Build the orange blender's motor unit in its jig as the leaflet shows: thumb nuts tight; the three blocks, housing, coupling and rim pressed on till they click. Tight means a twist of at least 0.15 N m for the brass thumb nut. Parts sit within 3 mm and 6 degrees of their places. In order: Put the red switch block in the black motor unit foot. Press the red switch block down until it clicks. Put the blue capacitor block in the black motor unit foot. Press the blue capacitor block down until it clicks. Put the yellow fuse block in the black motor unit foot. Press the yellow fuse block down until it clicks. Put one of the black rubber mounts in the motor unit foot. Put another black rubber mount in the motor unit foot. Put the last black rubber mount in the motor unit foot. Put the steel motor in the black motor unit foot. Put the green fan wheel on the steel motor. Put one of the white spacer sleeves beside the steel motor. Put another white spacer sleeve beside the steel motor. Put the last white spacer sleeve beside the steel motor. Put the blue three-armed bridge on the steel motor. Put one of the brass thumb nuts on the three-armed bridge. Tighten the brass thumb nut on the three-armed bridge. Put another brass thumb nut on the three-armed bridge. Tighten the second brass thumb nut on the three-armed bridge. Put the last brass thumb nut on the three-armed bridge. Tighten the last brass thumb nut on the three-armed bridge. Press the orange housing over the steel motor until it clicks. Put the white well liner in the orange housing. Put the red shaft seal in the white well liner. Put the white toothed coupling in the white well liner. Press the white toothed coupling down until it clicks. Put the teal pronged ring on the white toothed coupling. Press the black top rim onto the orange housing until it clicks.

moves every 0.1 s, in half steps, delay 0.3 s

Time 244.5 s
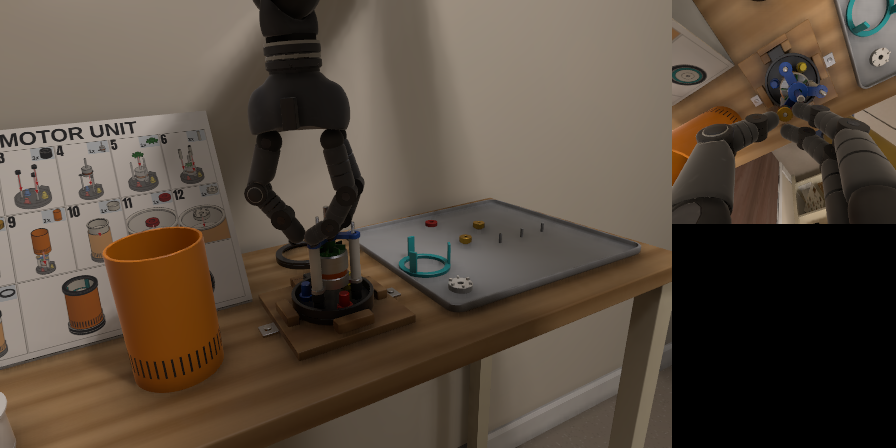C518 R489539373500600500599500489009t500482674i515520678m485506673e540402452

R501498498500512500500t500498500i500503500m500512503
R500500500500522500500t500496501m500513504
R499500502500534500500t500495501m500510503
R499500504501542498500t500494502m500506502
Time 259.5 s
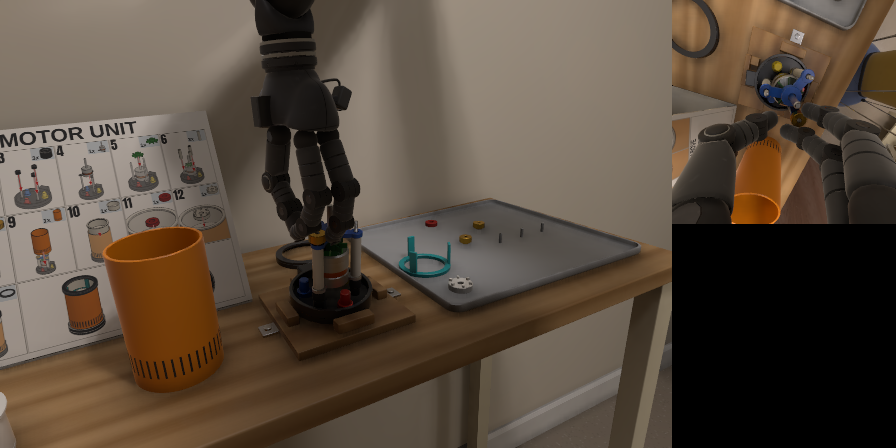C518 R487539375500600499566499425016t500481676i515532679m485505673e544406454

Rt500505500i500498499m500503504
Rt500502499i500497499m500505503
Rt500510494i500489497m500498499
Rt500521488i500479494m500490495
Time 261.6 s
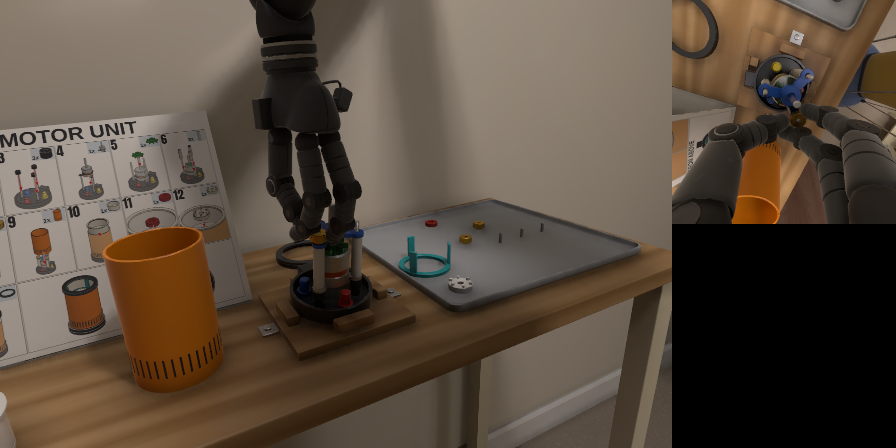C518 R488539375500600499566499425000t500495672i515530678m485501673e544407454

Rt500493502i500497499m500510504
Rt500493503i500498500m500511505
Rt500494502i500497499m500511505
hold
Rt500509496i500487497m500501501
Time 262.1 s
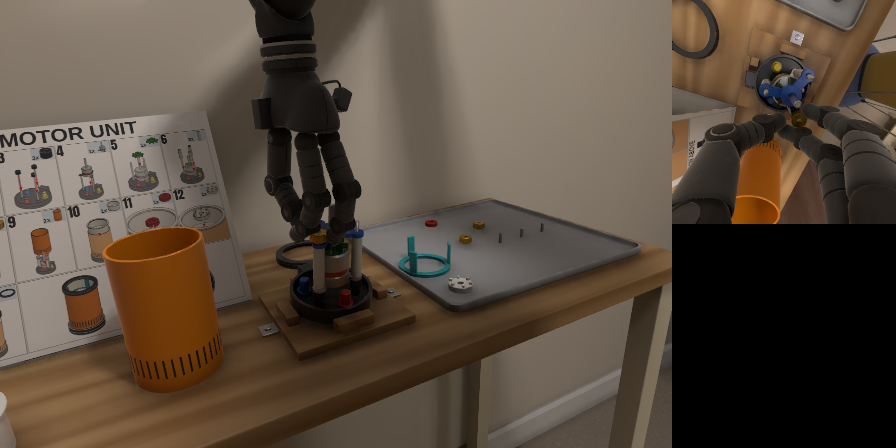C518 R487539376500600499566499425005t500490673i515532678m485502673e544407454

Rt500523489i500477494m500491496
Rt500530483i500470490m500485492
Rt500520488i500476492m500489494
Rt500512493i500481495m500494498
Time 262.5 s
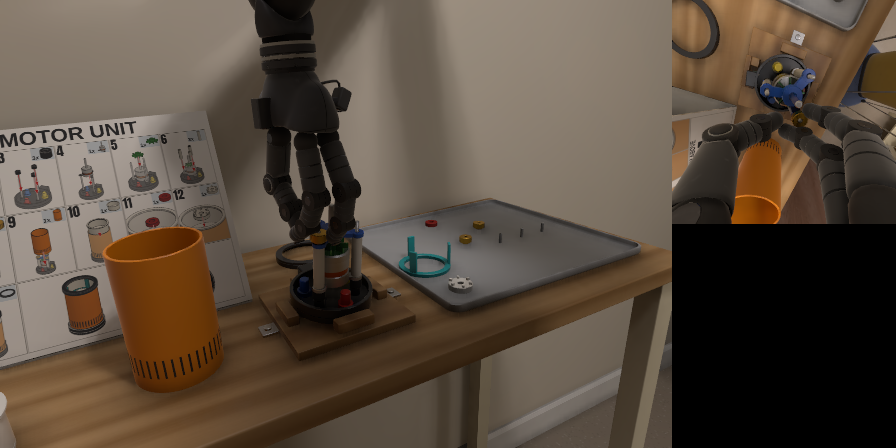C518 R487539376500600499566499425008t500487674i515533678m485503674e544407454

Rt500506496i500486496m500499500
Rt500500499i500491498m500504502
Rt500495502i500495499m500508504
Rt500492503i500498500m500512505
hold
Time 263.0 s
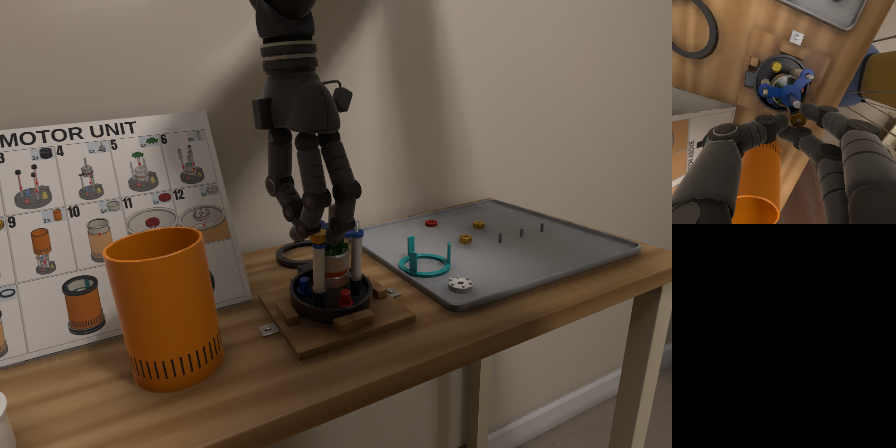C518 R488539375500600499566499425000t500494672i515530678m485501673e544407454

hold
Rt500502499i500493498m500506503
Rt500517492i500482495m500496499
Rt500528485i500473491m500487494
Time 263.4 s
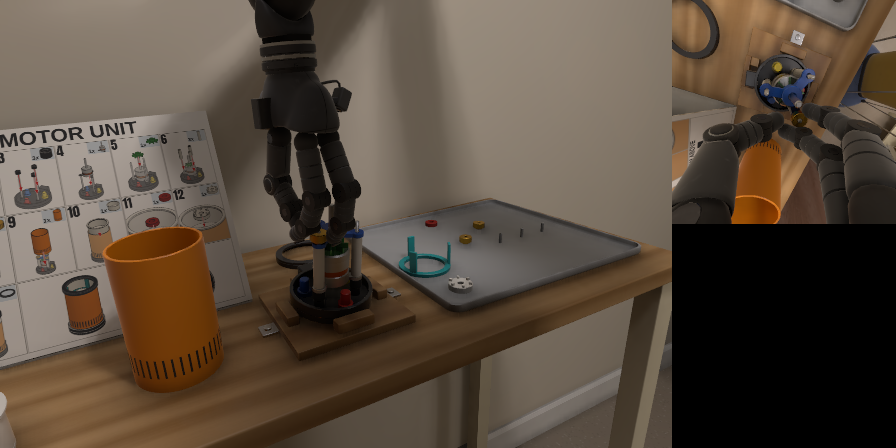C518 R487539376500600499566499425008t500487674i515533679m485503674e544407454

Rt500525486i500473491m500487493
Rt500516491i500479493m500492496
R500504500502512501500t500509495i500484495m500497499
R500504500502528501500t500503498i500488497m500502501
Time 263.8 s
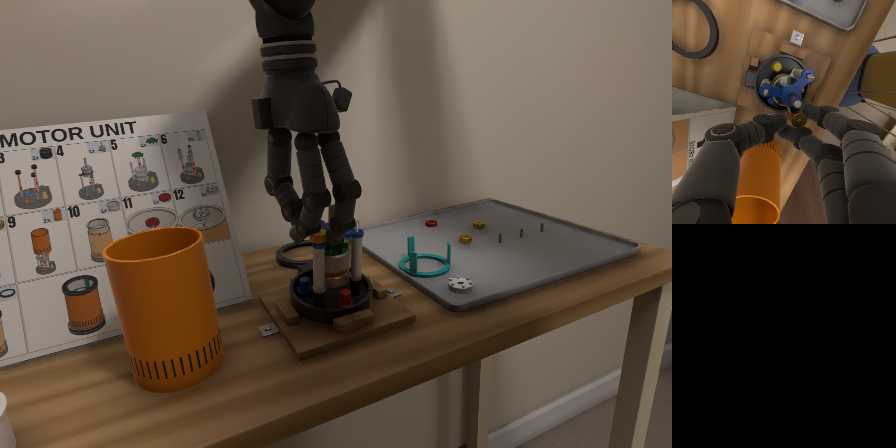C518 R488539375500600499566499425000t500494672i515531678m485502673e544407454

R500504500502534501500t500497500i500493498m500506503
R500504500503534500500t500492503i500497500m500511505e502508504
R503504500503534500500t500492503i500498500m500512506
R501504498502534501500m500511505
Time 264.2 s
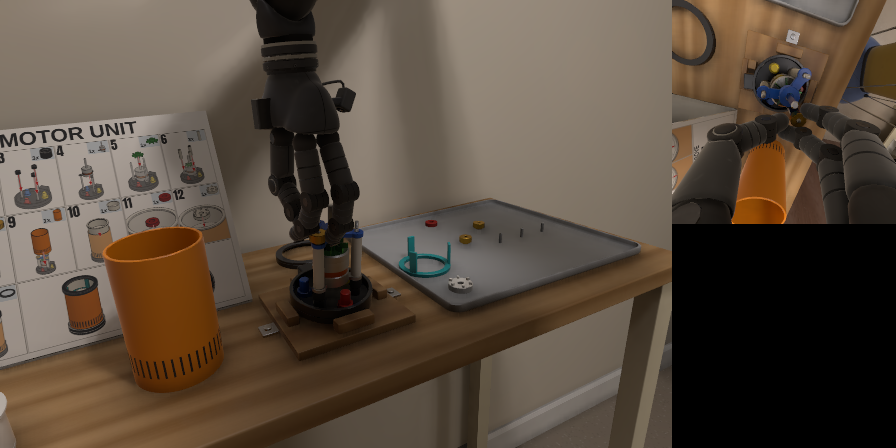C518 R488540375500600500561500421000t500495672i515530678m485502673e544408455

R504504498502534501500t500502499i500492498m500506503
R503504500502532501500t500517492i500482495m500495498
R501504498500522500500t500528485i500473491m500485493e502506504
Rt500526485i500472490m500483491
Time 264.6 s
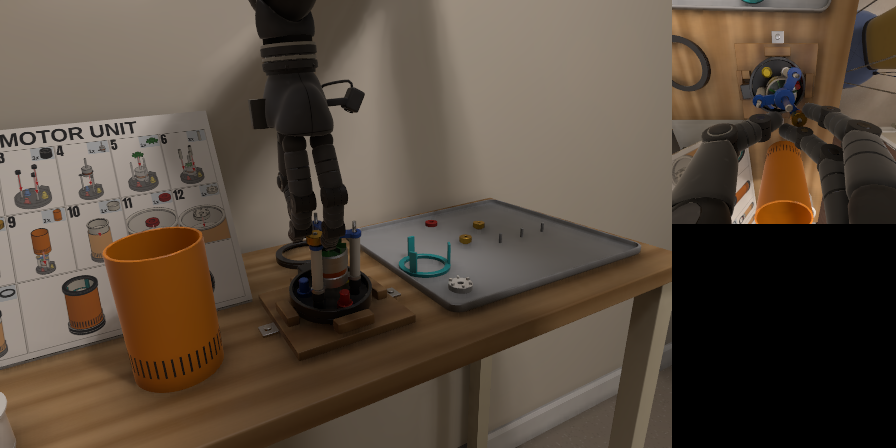C518 R488540376500600500535500406011t500486675i515533679m485504675e545409455

Rt500516490i500477492m500488494
Rt500518489i500475491m500486493
Rm500486493
Rt500508495i500487496m500493497
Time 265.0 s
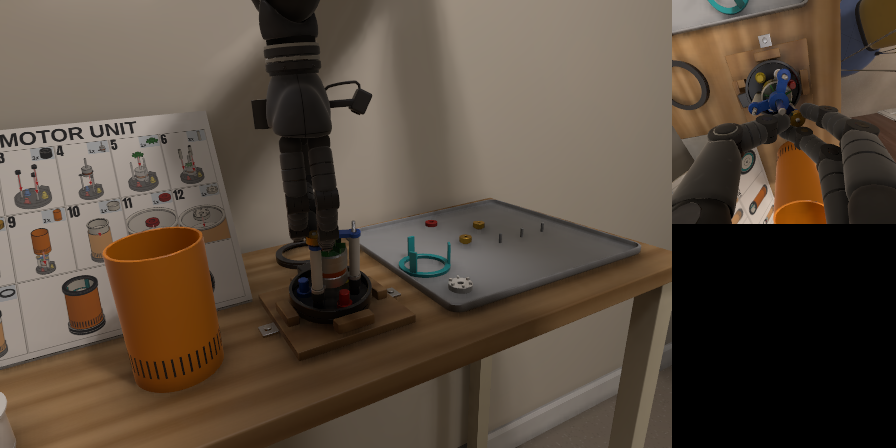C518 R488540376500600499520499402000t500498670i515529678m485502673e545410455

Rt500499500i500499500m500501500
Rt500497500i500501500m500502500
Rt500496500i500502500m500503500
Rt500496500i500502499m500504500
Rt500495501i500502500m500505501
Rt500495501i500501500m500506501
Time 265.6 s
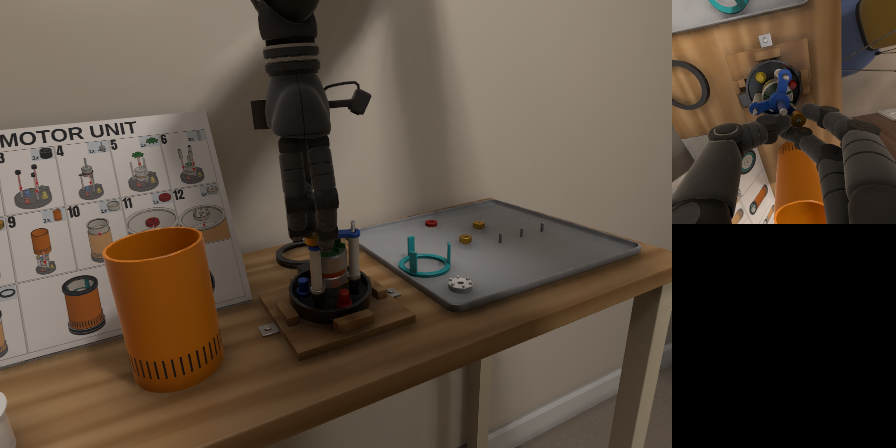C518 R488540376500600499520499402000t500497669i515532678m485503673e545410455

hold
R501498496502484501500m500506502
R498496496500456500500t500496502m500505502
R498496496500438500500t500498501
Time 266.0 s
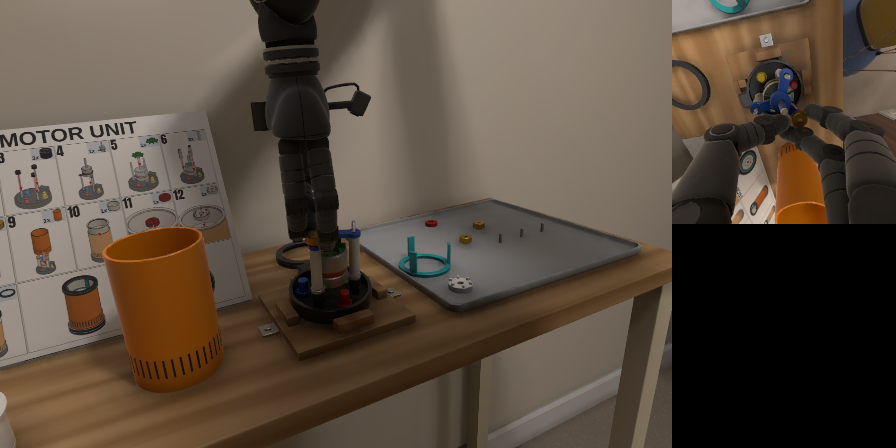C518 R488540376500600500520500402001t500496668i515535678m485503672e545410455

R498498496500434500500i500499499e495486496
R499498494500450500500t500501500m500499500
R499498494500476500500t500501500
hold
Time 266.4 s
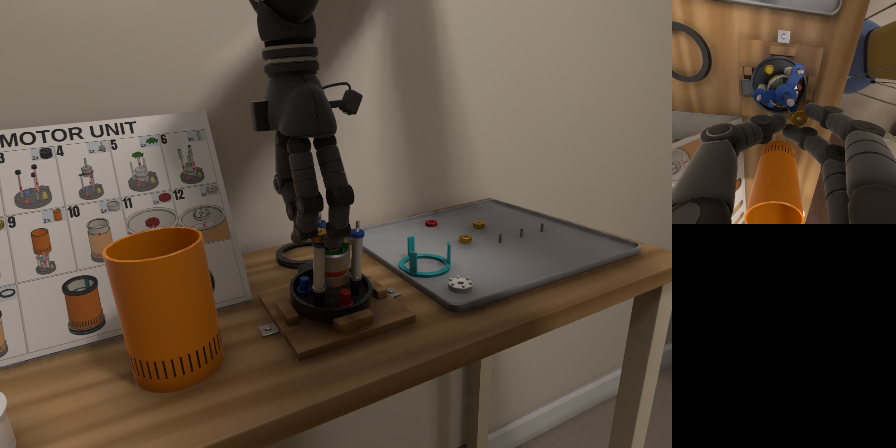C518 R488540376500600500553500415009t500491670i515536678m485509674e544409455

Rm500499499
Ri500498500
Rt500501500m500498499
hold
hold
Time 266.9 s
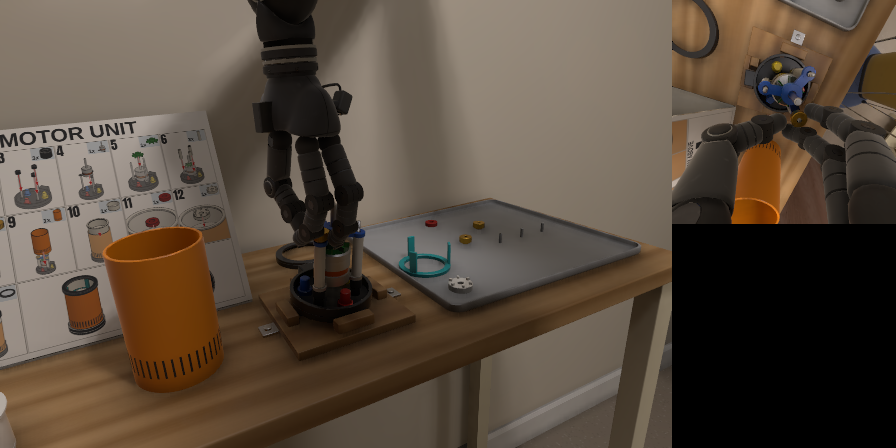C518 R488540376500600500566500425007t500492670i515535677m485508673e543407454

R501498498m500499500
R503498500t500491507i500500501m500505505
Rt500492507i500501501
Rt500494505m500503503
Rt500502501m500498501
R501498496t500504500m500496500
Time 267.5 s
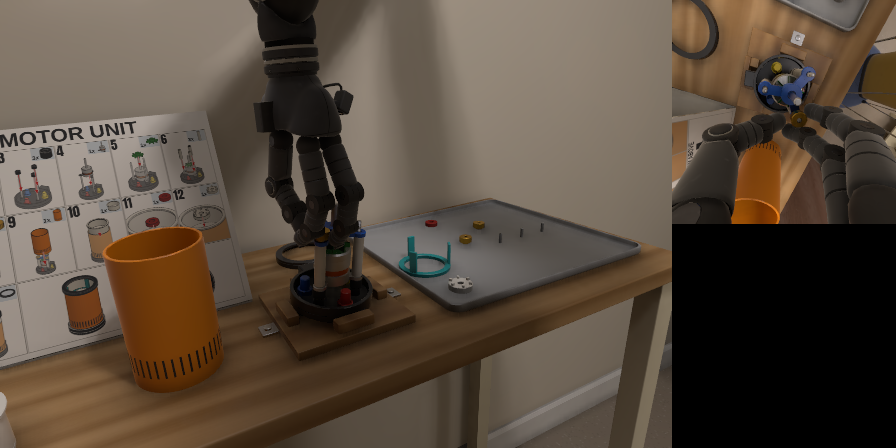C518 R488540376500600500566500425012t500488674i515535678m485509676e543407454

Rt500504500
Rt500504500m500497500
Rt500502499i500496499m500498499
Rt500512494i500487497m500490496
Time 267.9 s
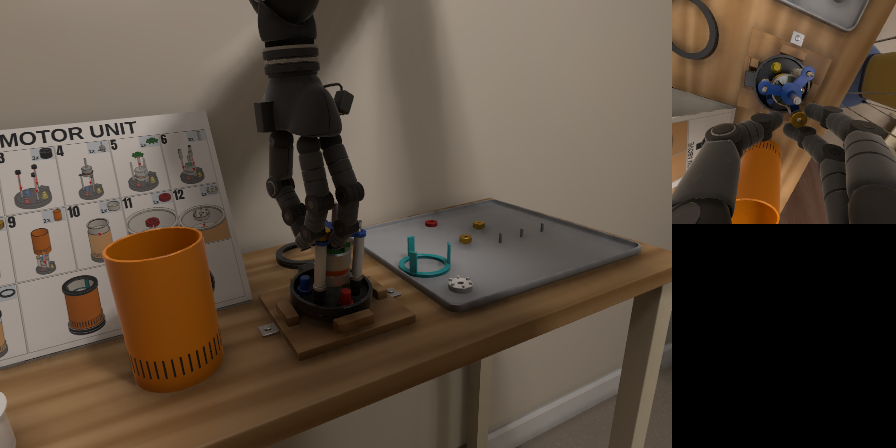C518 R488540376500600500566500425012t500488676i515536678m485509678e544407454

Rt500522487i500478494m500482491
Rt500528482i500473491m500477487
Rt500525485i500476492m500478488
R498496499500502500500t500523486
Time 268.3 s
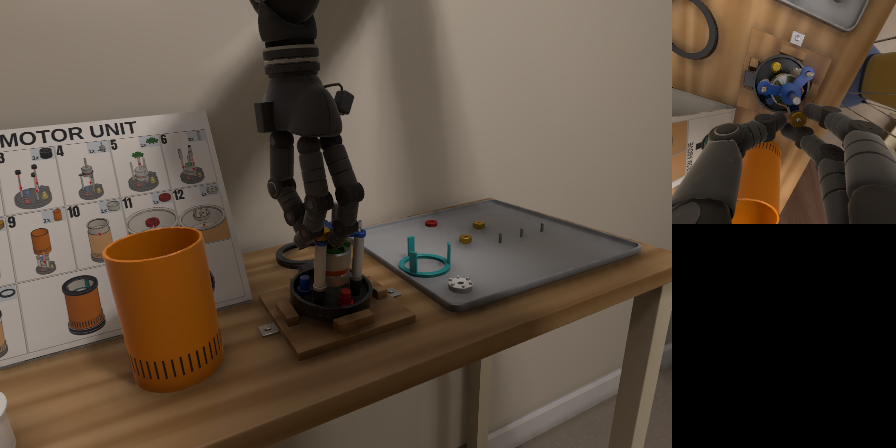C518 R488540376500600500566500425002t500494674i515532678m485505677e543407454

R498496499500514500500i500476492
R500496497502528501500m500479489
R500496497502534501500
R500496497500534500500
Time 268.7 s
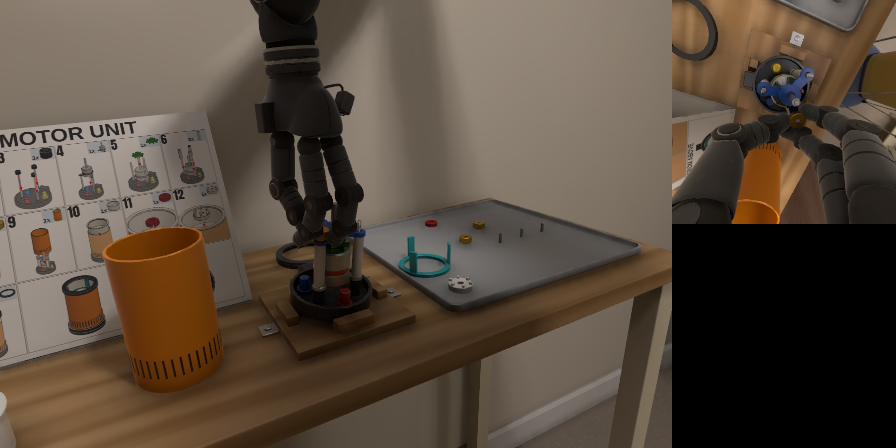C518 R488540376500600500565500424000t500498672i515530677m485503676e544407454

R500496497500534500500t500520488i500478493m500483491e506504502
R502496497500534500500t500523486i500476492m500480489
R502494497500534500500
R502494497500532500500
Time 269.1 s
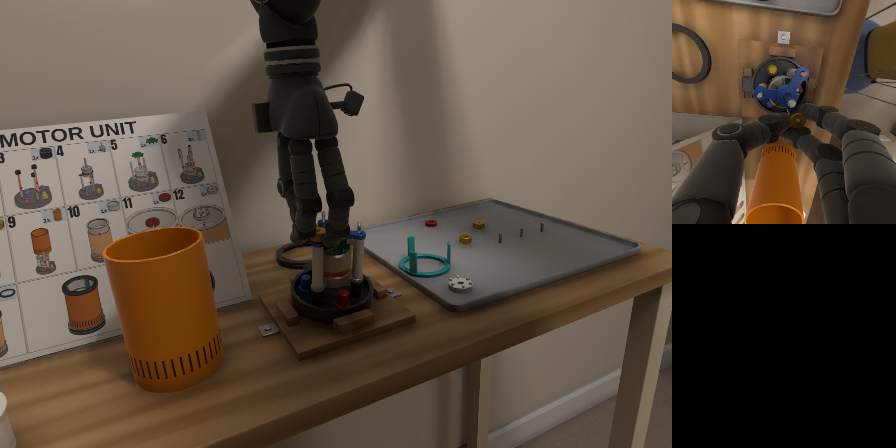C518 R488541376500600500544500410000t500498672i515530677m485501676e544409455

R501496496500520500500t500524485i500475492
hold
R499496494
hold
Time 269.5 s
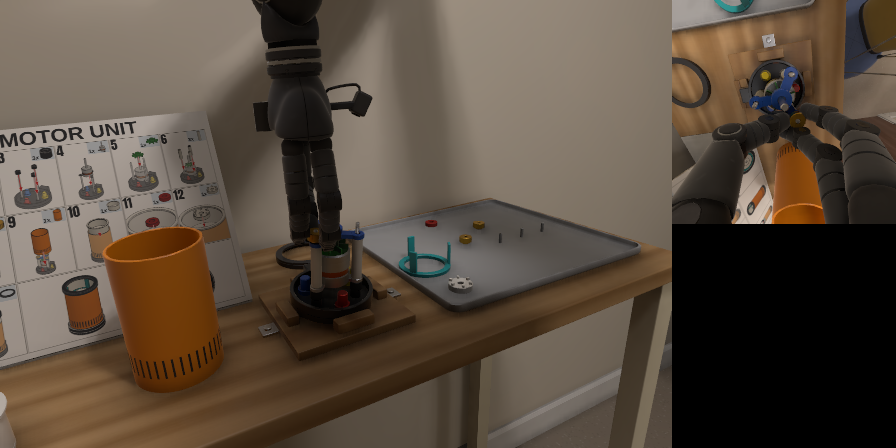C518 R488541376500600500521500402000t500498673i515529677m485501676e545410455

Rt500519489i500481494m500484492
Rt500506497i500493499m500495498
Rt500499500i500501500m500501500
Rt500498500i500502500m500503500
Rt500497500i500503500m500504500
Rt500496500i500503500m500505500
Rt500485502i500508499m500518501
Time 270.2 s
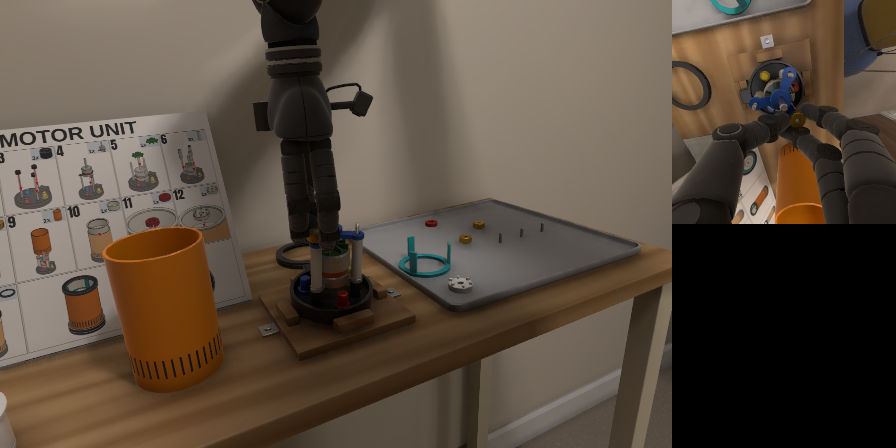C518 R488540376500600500520500402000t500496673i515531678m485501676e545410455

Rt500482503i500506500m500520502
Rt500484503i500502500m500517502
Rt500491502i500497501m500511502
Rt500497501i500494500m500504501
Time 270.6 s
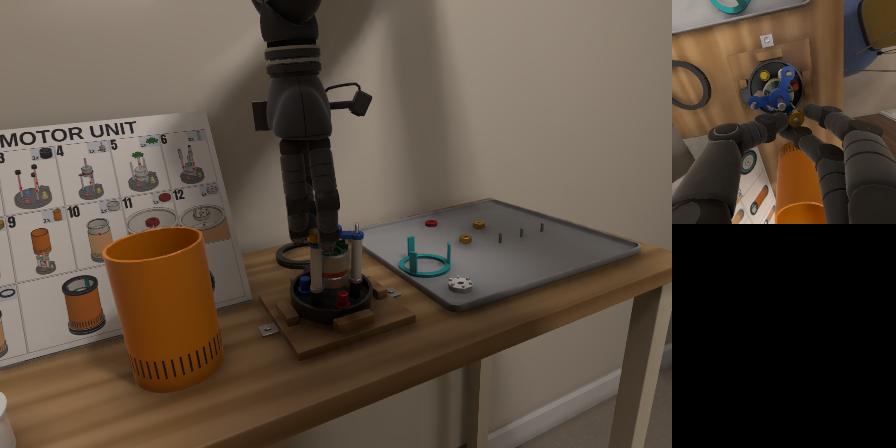C518 R488540376500600500520500402007t500491673i515535678m485506676e545410455

Ri500493500m500501500
Ri500493500m500499500
Ri500493500
Ri500493500
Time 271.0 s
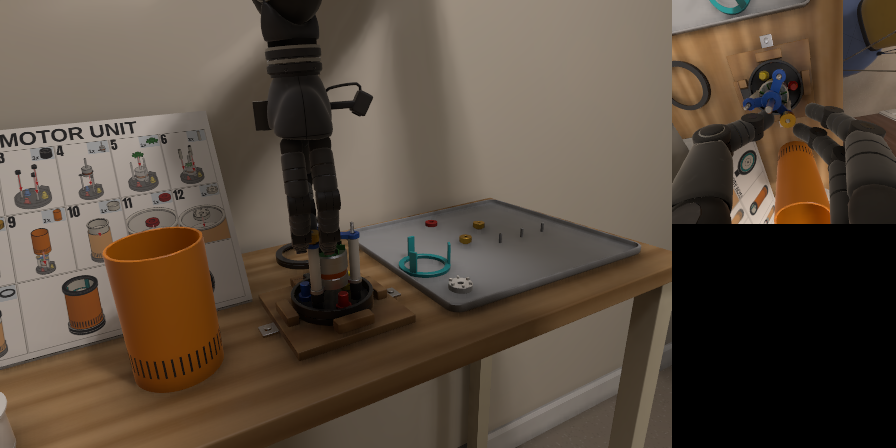C518 R488540376500600500520500402032t500475676i515536678m485524678e546410455

Ri500493500
R500498497501496498500
R500498497500472500500
R498498496500446500500i500499500
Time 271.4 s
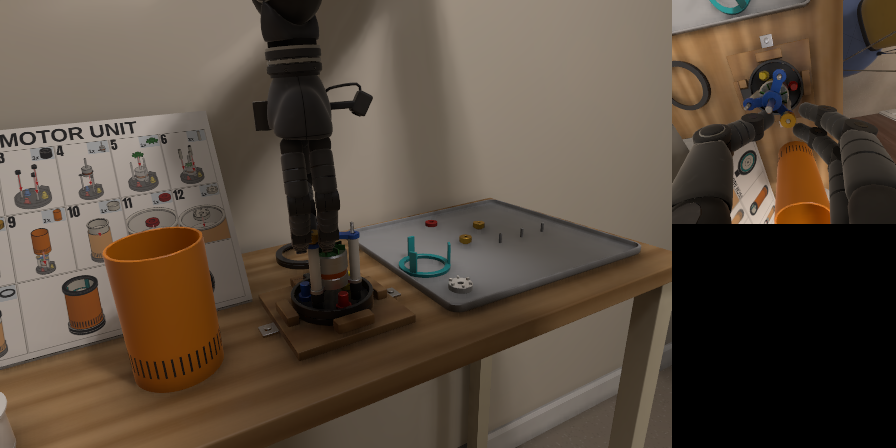C518 R488540376500600500520500402028t500476676i515528678m485523678e546410455

R499496494500434500500
R497496493500436500500t500504500i500495500m500496500e494484495
R498498496500462500500t500505500m500495500
Ri500494500m500495500
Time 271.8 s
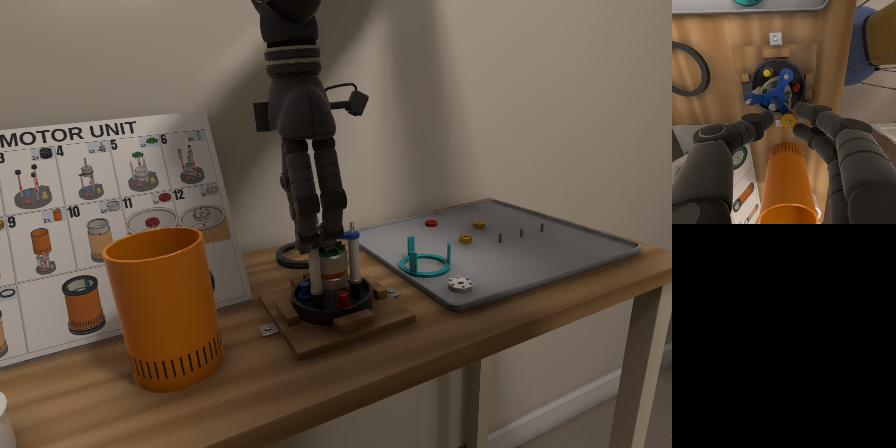C518 R488540376500600500541500409025t500476676i515523678m485523678e545410455

Rt500505500i500494500m500495500
R501498498500500500500t500505500i500499500m500495500
Rt500505500m500495500
Rt500505500m500500499
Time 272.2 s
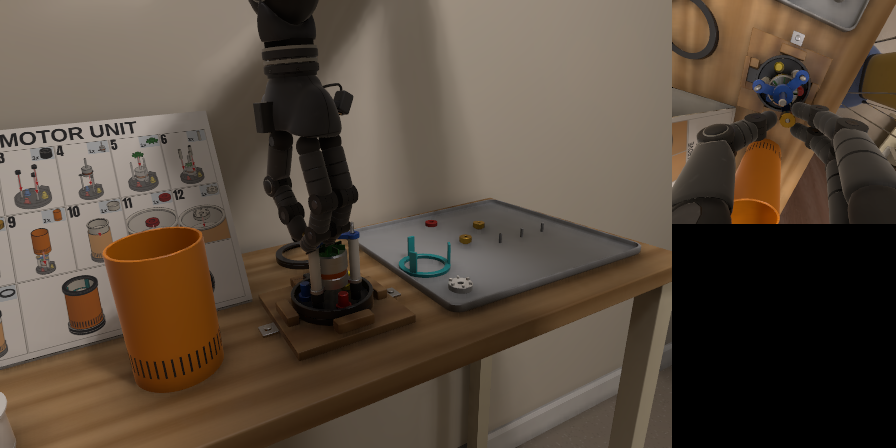C518 R488540376500600500566500425017t500480676i515519678m485519678e543407454

Rt500511495i500488496m500490496
Rt500522488i500478491m500480491
Rt500526485i500475489m500476489
R501496496500502500500t500521489i500481492m500482492
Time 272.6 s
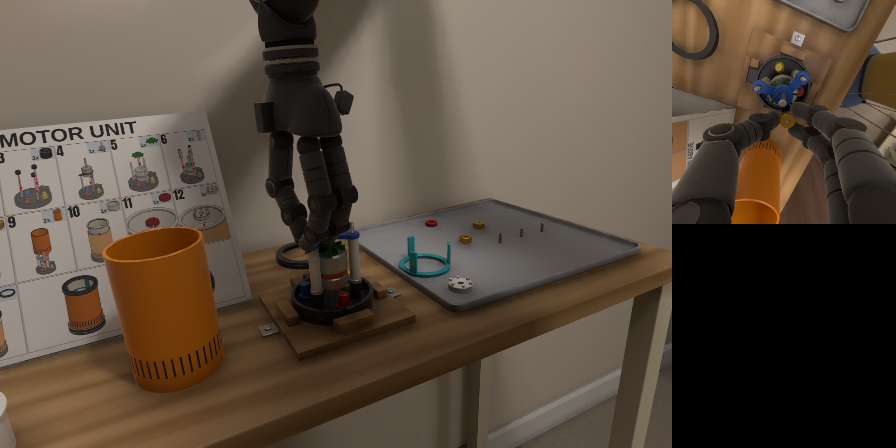C518 R488540376500600500566500425011t500484677i515518679m485517678e544407454

R500496497500514500500t500523488i500480491m500481492
R500496497502528501500t500526485i500477489m500479490
R501496498502534501500t500526486i500478490m500480491
R501496498500534500500t500522489i500481492m500483493
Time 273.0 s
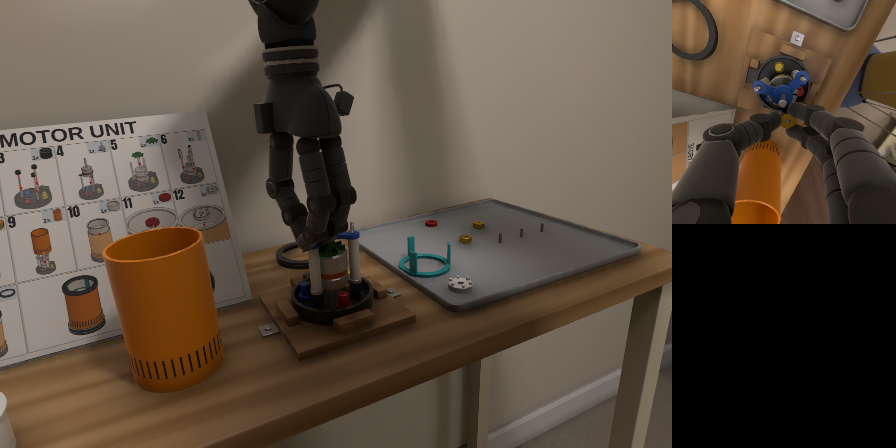C518 R488541376500600500564500424005t500486676i515514678m485514677e544407454

R501496498500534500500t500525486i500479490m500480491
R502496497500534500500t500528484i500477489m500478490e504502501
R502496497501534498500t500529483i500476489m500476489
R502496497503532500500
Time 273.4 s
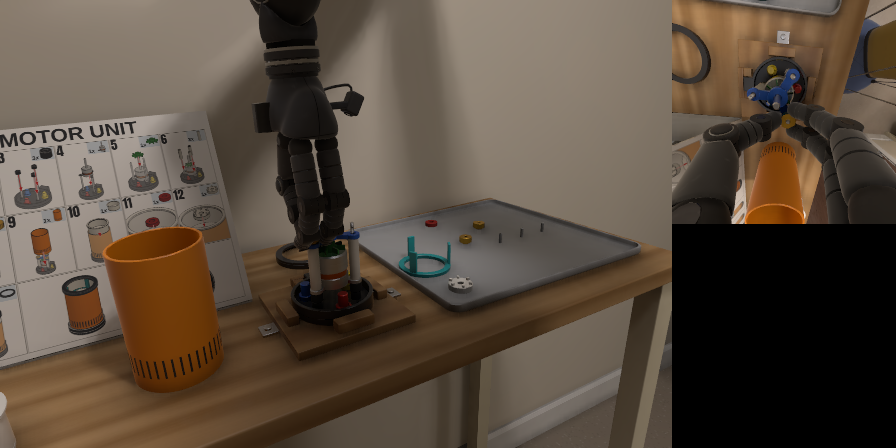C518 R488541376500600500543500410005t500486675i515514677m485514677e545409455

R500496497502520501500
hold
hold
hold
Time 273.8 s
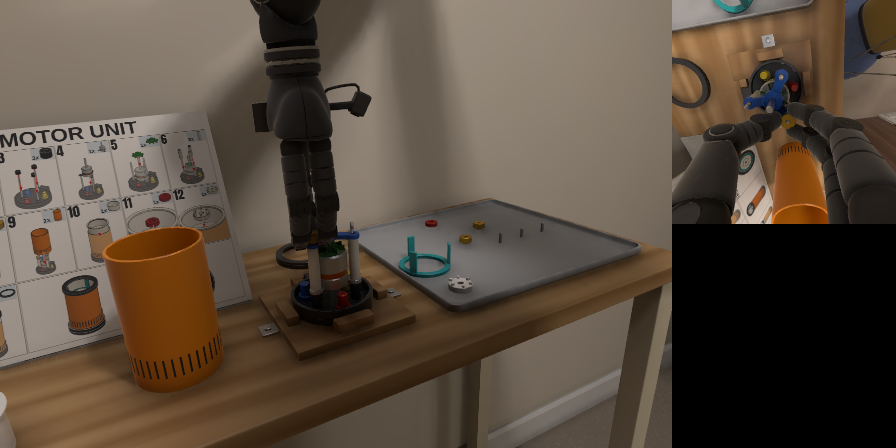C518 R488541376500600500521500402005t500487675i515513677m485514677e545410455

hold
R501494496
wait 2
Rt500522488i500482492m500482492
Rt500508497i500494498m500494498
Rt500499500i500501500m500501500
Rt500498500i500502500m500502500
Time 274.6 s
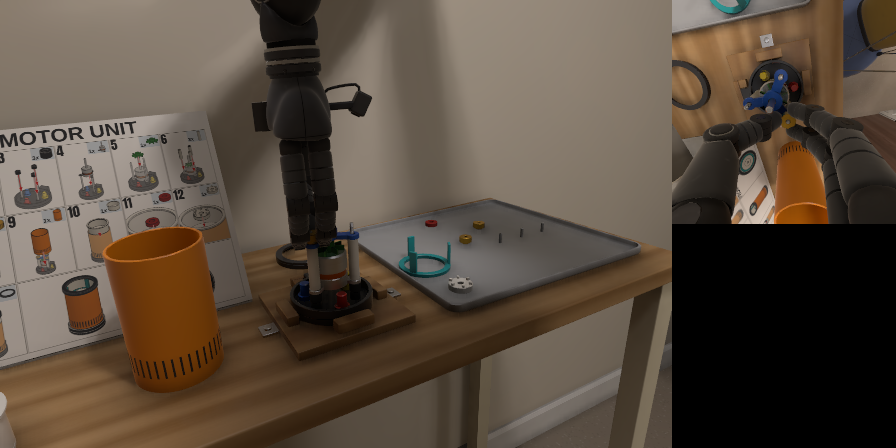C518 R488541376500600500520500402006t500486676i515514678m485514677e545410455

Rt500498500i500503500m500503500
Rt500497499i500504499m500503499
Rt500493500i500508500m500507500
Rt500491500i500508500m500507500
Rt500494501i500505501
Ri500501500m500501500
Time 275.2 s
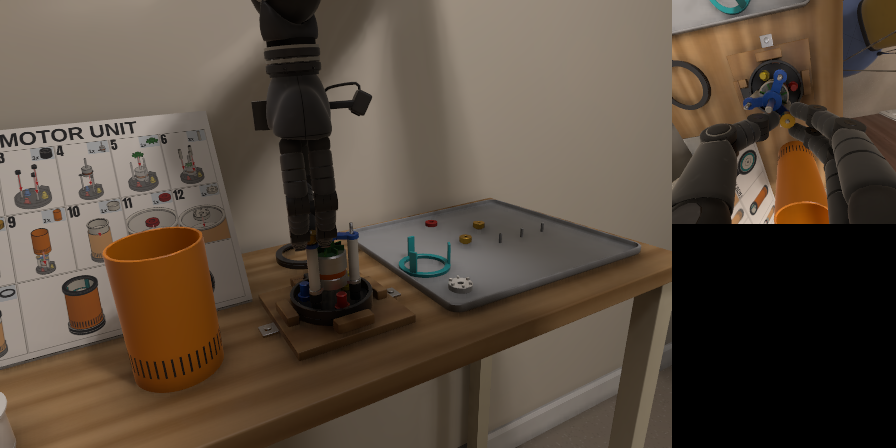C518 R488540376500600500520500402013t500483676i515517678m485518678e545410455

hold
Rt500501500
hold
hold
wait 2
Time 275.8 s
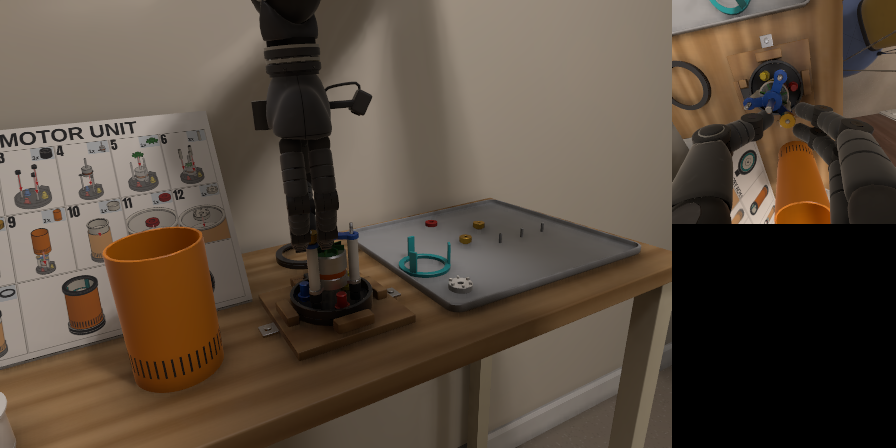C518 R488540376500600500520500402026t500476676i515524678m485523678e545410455

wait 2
R497500498
R497502498500496500500
R497500498500476500500
R498498496500454500500
R498498496500446500500
R498498496500444500500e497488498
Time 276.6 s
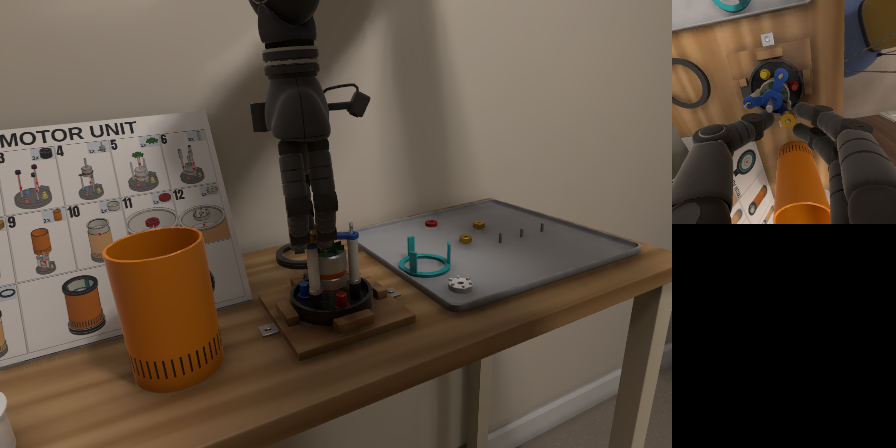C518 R488541376500600500524500403025t500476676i515524678m485523678e545410455

R498496496500444500500
R497496493500448500500
R499498494500468500500
hold
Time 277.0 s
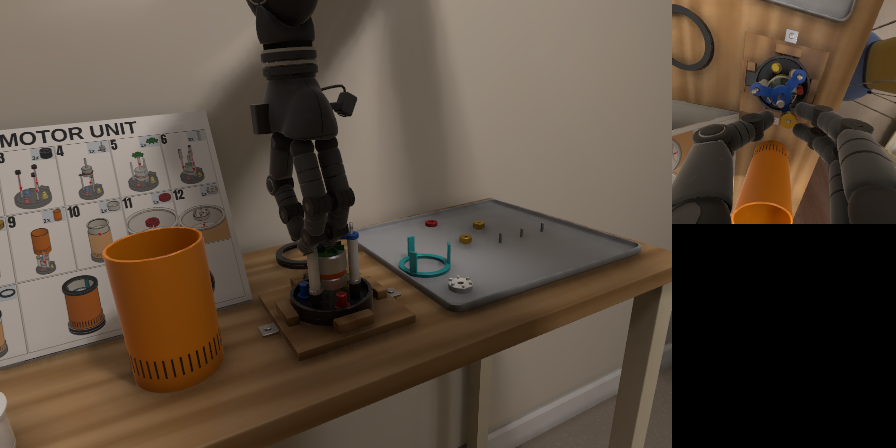C518 R487541376500600500561500421025t500476676i515524678m485523678e544408454

hold
hold
hold
Rt500504500i500495500m500496500
hold
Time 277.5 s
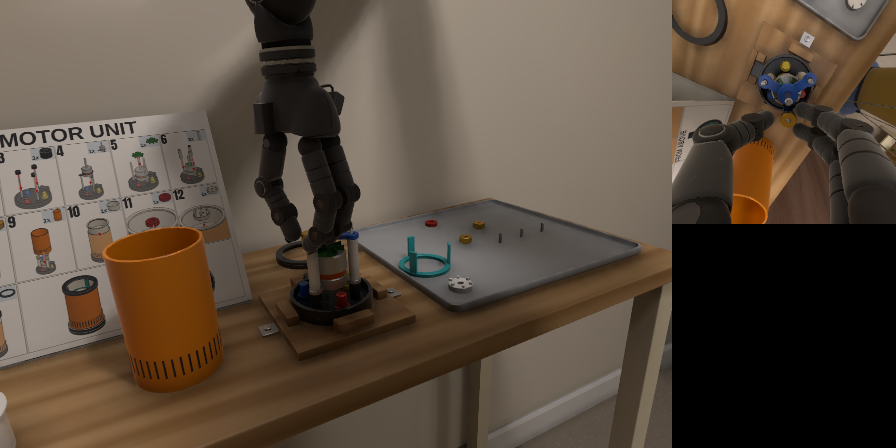C518 R487541376500600500575500434025t500476676i515524678m485523678e543407454

Rt500504500
Rt500504500i500501500m500496500
Rt500504500i500501500m500496500
Rt500504501
Rt500504500m500496500
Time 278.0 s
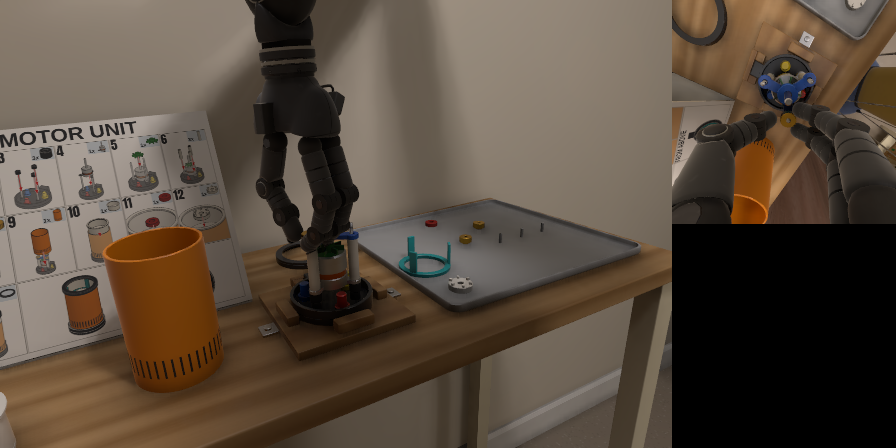C518 R487541375500600500575500434018t500479676i515520678m485520678e543407454

Rt500505500m500496500
Rt500503500m500496500
Rt500500499m500495500
Rm500494500
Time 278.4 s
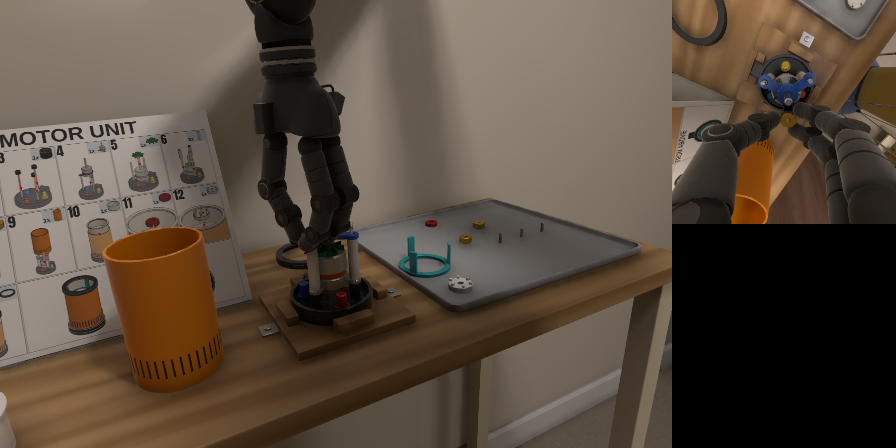C518 R487541376500600500575500434013t500483677i515521678m485517678e543407454

hold
Rm500493499
Rt500506498i500495498m500493497
Rt500519492i500485495m500484493
Rt500530484i500476490m500476487
R501498498500508500500t500529484i500477490m500476487
R501498498500522500500t500523488i500480492m500483492
R502498497500530500500t500522488i500477490m500500501
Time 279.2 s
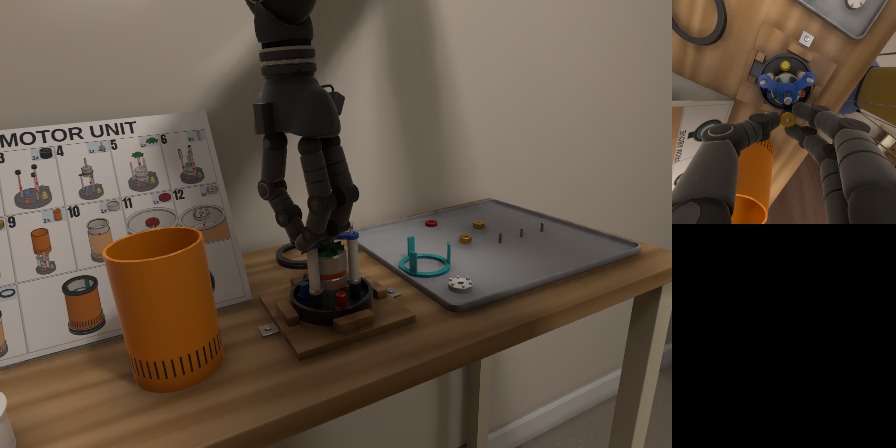C518 R487541375500600500575500434007t500486676i515519677m485511679e543407454

R502498494500532500500t500521488i500475490m500496499e505502504
R502498494502534501500t500524486i500473488m500493496
R502500494502536501500t500525485i500475489m500494496
R502500494500536500500t500526484i500475489m500494497
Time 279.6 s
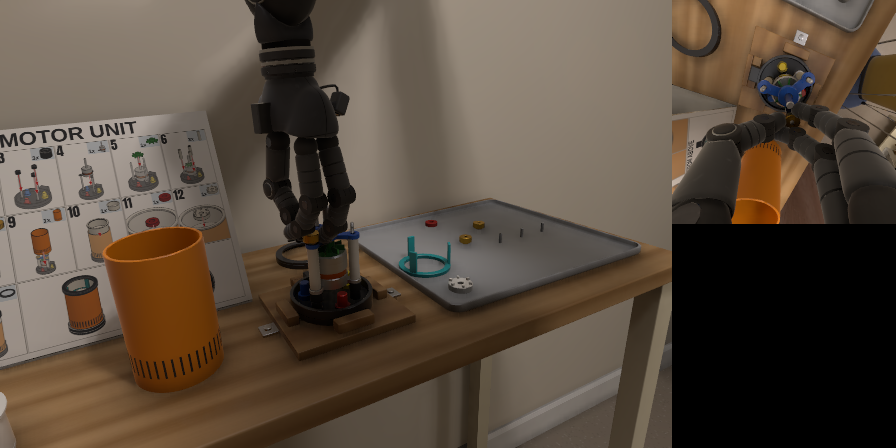C518 R487541376500600500565500424000t500492674i515519677m485493670e544408454

R501500496500534500500t500525485
R501502496500526500500
hold
R499502494501504498500
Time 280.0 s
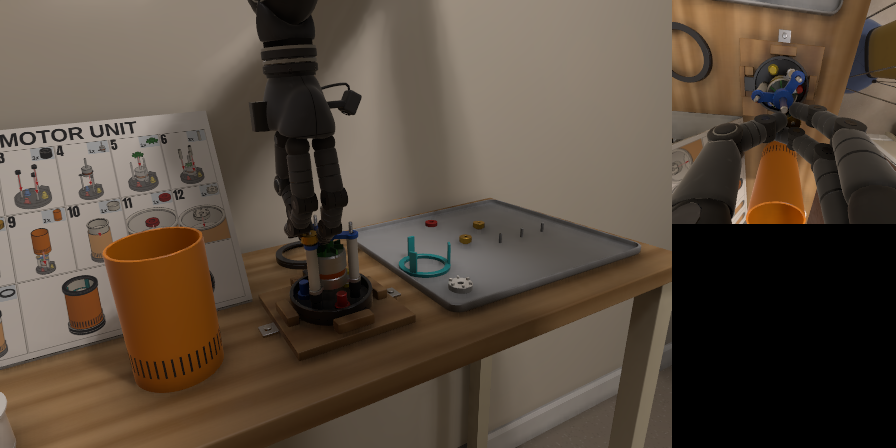C518 R487540376500600500546500411000t500493673i515516677m485492669e544409455

Rm500493497
hold
Rt500523486i500478490
Rt500511494i500489496m500497499
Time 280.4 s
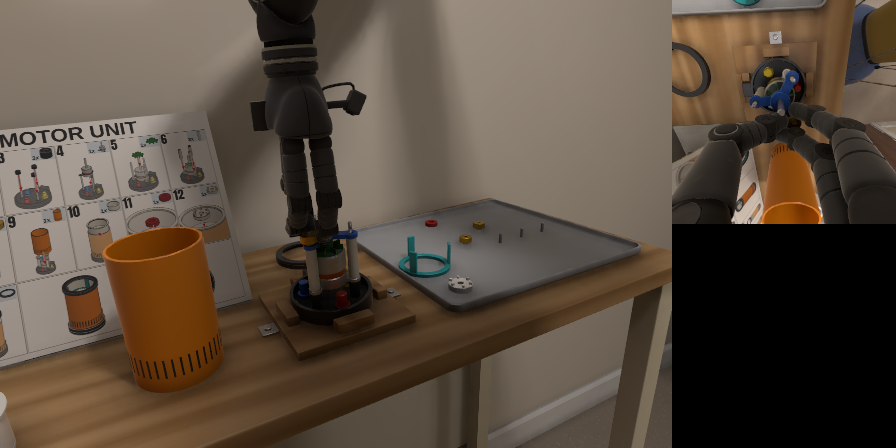C518 R487540376500600500533500405000t500494673i515515677m485492669e545410455

Rt500499500i500501500m500501500
Rt500498500i500502500m500502500
Rt500498500i500503500m500504501
Rt500497500i500504500m500506501
Rt500489502i500511501m500520505
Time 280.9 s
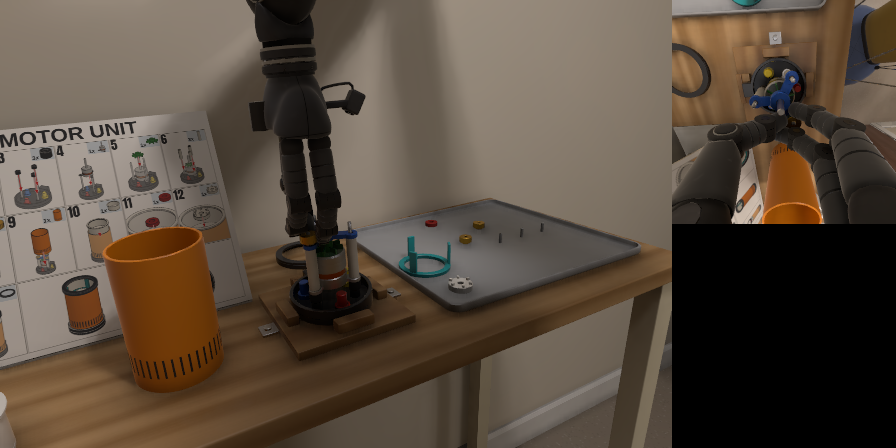C518 R487540377501600500533500405000t500493673i515515677m485492669e544410455

Rt500484503i500515501m500524507
Rt500482504i500516501m500527509
Rt500482505i500514501m500530511
Rt500492502i500502501m500520506
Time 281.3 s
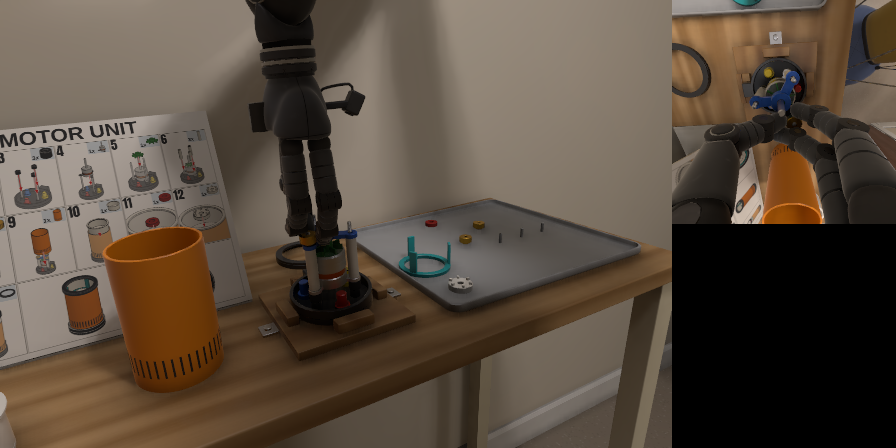C518 R487540377501600500533500405000t500492671i515519676m485494667e544410455

Rt500497501i500494501
Ri500491500m500504501
Ri500493500m500500501
Rm500499500
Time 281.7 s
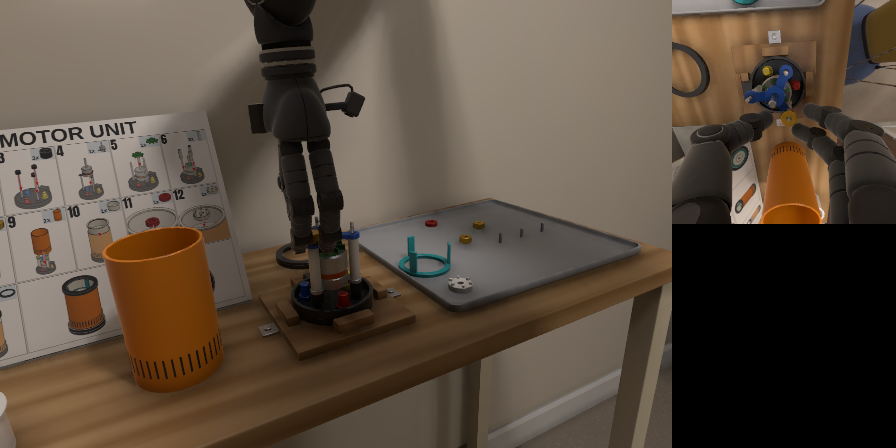C518 R487541376501600500532500405032t500474676i515533678m485524677e544410455

Rt500501500i500498500
Rm500499500
Rm500499500
hold
hold
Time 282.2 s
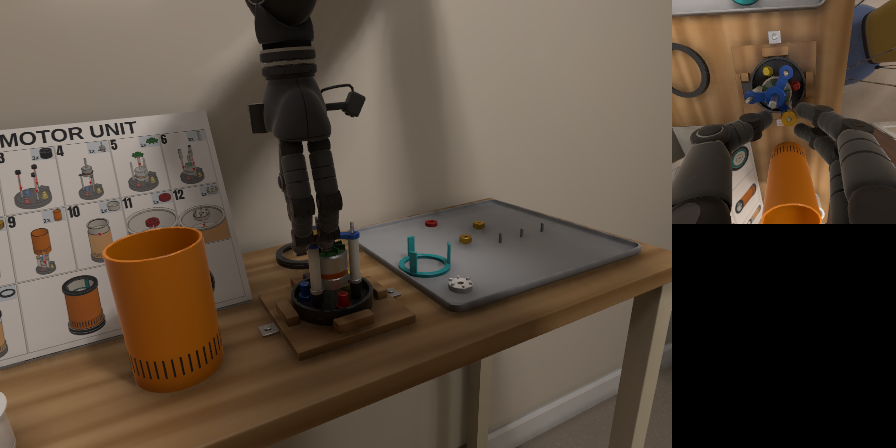C518 R487541376501600500532500405029t500473676i515525678m485525678e544410455

R504496498
R507496497500496500500
R504496498500474500500
R500496497500452500500
R498498496500442500500e498486499
R499498494500444500500
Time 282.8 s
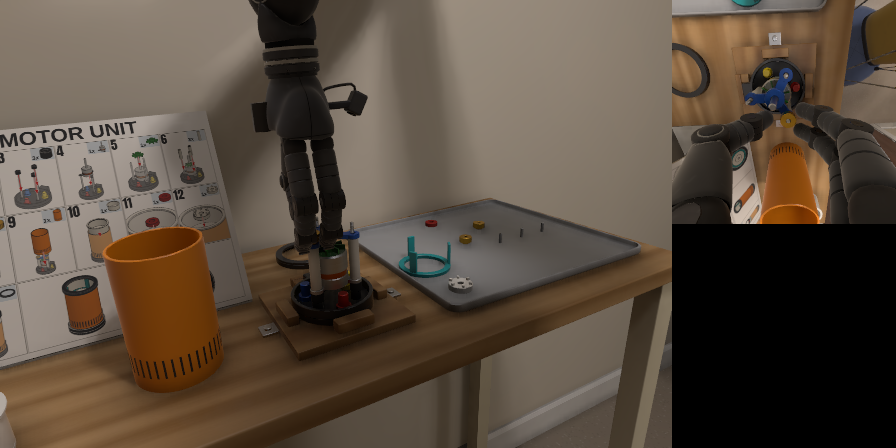C518 R488541376500600500536500407028t500474676i515524678m485524678e545410455

R498496496500466500500
hold
hold
R501498496500500500500
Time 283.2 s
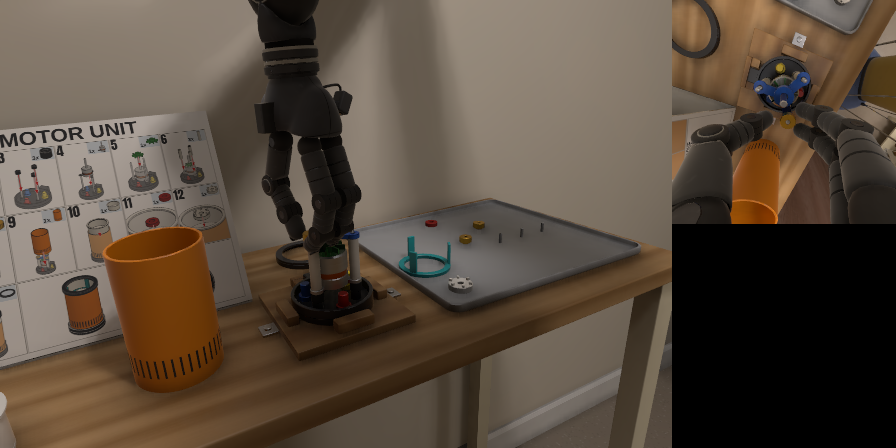C518 R488540376500600500570500429028t500474676i515524678m485524678e543407454

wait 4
R498500496t500504500i500496500m500496500
Rt500511500i500489500m500489500
Rt500505499i500496499m500496499
Rt500501500i500497500m500498500
